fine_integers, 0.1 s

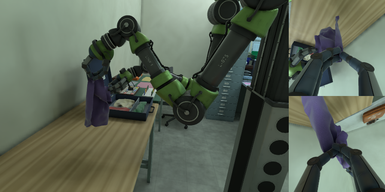R 575 -26 1107, 38 83 -40, -87 47 14, 0, tips 0 -4 145, 12 -3 145, -12 5 148. L 600 90 1198, 39 -26 -88, 83 52 21, 0, tips 0 16 143, 12 1 145, -12 2 144. Base. Camera 291 768 1356, 14 -94 -31, -99 -16 5
57521,-2621,110723,-9891,18368,8204,0,0,-444,14490,1151,-298,14509,-1152,506,14791,60043,9000,119797,13364,22943,-417,0,0,1629,14310,1152,130,14457,-1152,172,14391,0,0,0

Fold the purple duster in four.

57432,-3317,110505,-9890,18365,8212,0,0,2486,12504,1151,-2342,13158,-1151,-2360,13132,60040,9003,119803,13364,22941,-415,0,0,-897,12963,1151,2014,13336,-1152,1914,13336,4,-17,-1
